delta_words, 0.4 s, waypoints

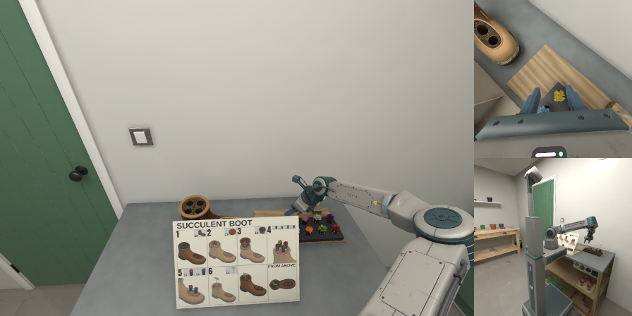R 235 703 653, -38 87 31, 64 0 77, 51. Base. Camera 822, 0 55 84, 100 0 0

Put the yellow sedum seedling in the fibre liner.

R right 21 down 22 tipaway 0 B500500500
